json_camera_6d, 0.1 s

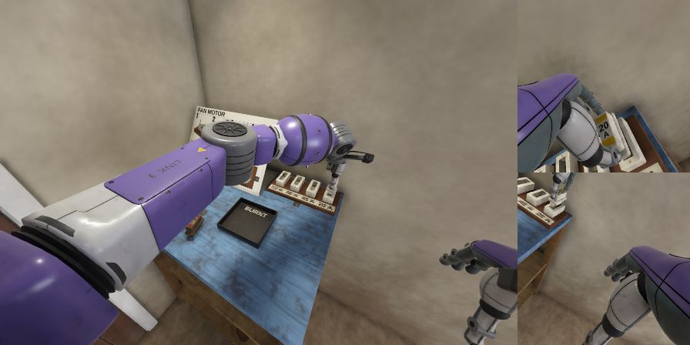R 312 187 266, 0 82 57, 52 -48 70, 96, tips 15 -12 123, 21 106 124, 4 106 125, -13 107 122. L 269 27 618, 1 82 57, -51 49 -71, 33, tips 15 -14 124, 16 -78 125, 6 -45 63, -10 -43 56. Base. Head 31 35. Camera 1287, 0 -82 -57
{"right": {"position": [0.312, 0.187, 0.266], "rotation": [-0.854, -0.295, 0.428, 0.520, -0.483, 0.705], "gripper": 0.096, "thumb": [0.015, -0.012, 0.123], "index": [0.021, 0.106, 0.124], "middle": [0.004, 0.106, 0.125], "ring": [-0.013, 0.107, 0.122]}, "left": {"position": [0.269, 0.027, 0.618], "rotation": [0.858, 0.286, -0.427, -0.514, 0.489, -0.705], "gripper": 0.033, "thumb": [0.015, -0.014, 0.124], "index": [0.016, -0.078, 0.125], "middle": [0.006, -0.045, 0.063], "ring": [-0.010, -0.043, 0.056]}, "base": [0.000, 0.000, 0.000], "head": [0.547, 0.603]}

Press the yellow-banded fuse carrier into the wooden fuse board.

{"right": {"position": [0.312, 0.187, 0.266], "rotation": [-0.854, -0.295, 0.428, 0.520, -0.483, 0.705], "gripper": 0.096, "thumb": [0.015, -0.012, 0.123], "index": [0.021, 0.106, 0.124], "middle": [0.004, 0.106, 0.125], "ring": [-0.013, 0.107, 0.122]}, "left": {"position": [0.269, 0.028, 0.618], "rotation": [0.863, 0.282, -0.420, -0.506, 0.491, -0.709], "gripper": 0.018, "thumb": [0.017, -0.040, 0.119], "index": [0.018, -0.053, 0.120], "middle": [0.006, -0.045, 0.063], "ring": [-0.010, -0.043, 0.056]}, "base": [0.000, 0.000, 0.000], "head": [0.546, 0.604]}
